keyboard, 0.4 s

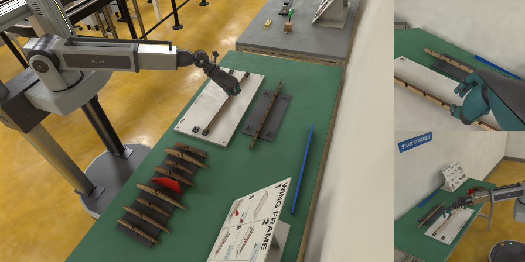R 82 746 918, 15 97 21, 84 -2 -54, 24, tips 15 28 122, 24 67 123, 7 67 123, -8 30 74, -18 31 66. Base. Camera 794, -9 74 67, 99 12 0

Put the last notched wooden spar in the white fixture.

> d72 r4 s39 i1 q2 x8 thumb 0 2 -1 index 0 -1 0 middle 0 -1 0
